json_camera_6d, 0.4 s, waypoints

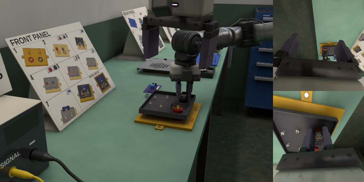R 160 7 1002, 0 94 35, 100 -1 2, 23. L 71 -63 511, -1 92 39, -84 -22 50, 94. Camera 410, 0 -94 -34
{"right": {"position": [0.160, 0.007, 1.002], "rotation": [-0.023, -0.348, 0.937, 1.000, -0.009, 0.021], "gripper": 0.023}, "left": {"position": [0.071, -0.063, 0.511], "rotation": [-0.548, 0.321, -0.773, -0.837, -0.222, 0.501], "gripper": 0.094}}

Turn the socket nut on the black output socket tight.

{"right": {"position": [0.156, 0.008, 1.000], "rotation": [-0.821, -0.200, 0.535, 0.571, -0.283, 0.771], "gripper": 0.023}, "left": {"position": [0.071, -0.063, 0.511], "rotation": [-0.546, 0.322, -0.774, -0.838, -0.221, 0.499], "gripper": 0.094}}
